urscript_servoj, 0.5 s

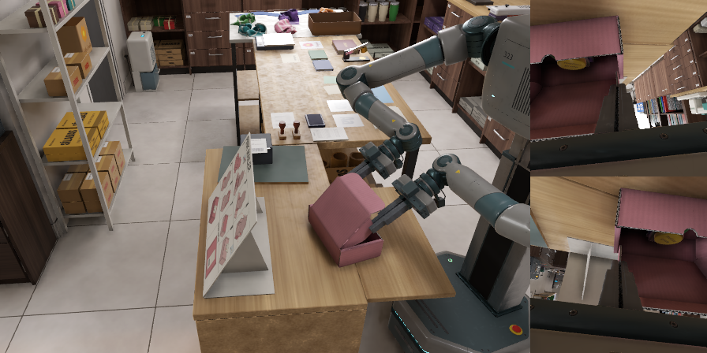R joints 65 27 -99 122 2 -94 99, 635 -75 121, 85 -1 -52, 2 100 2, 2. L joints 62 33 -95 124 1 -92 96, 632 117 117, 85 2 -53, -3 100 -2, 2. Torso joints 819. Base. Camera 1200 866 938, -26 -77 -58, -94 33 -1
servoj([1.1319, 0.4778, -1.7226, 2.1255, 0.0385, -1.6479, 1.7365]) # right
rq_move(250) # right
servoj([1.0759, 0.5825, -1.6643, 2.1696, 0.0095, -1.6038, 1.6822]) # left
rq_move(250) # left
set_torso([0.819])
set_base([0.000, 0.000, 0.0000])

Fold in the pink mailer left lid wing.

servoj([1.0177, 0.4490, -1.8978, 2.0382, -0.4240, -1.6959, 1.8542]) # right
rq_move(248) # right
servoj([0.9431, 0.5609, -1.8115, 2.0805, -0.4837, -1.6237, 1.8022]) # left
rq_move(248) # left
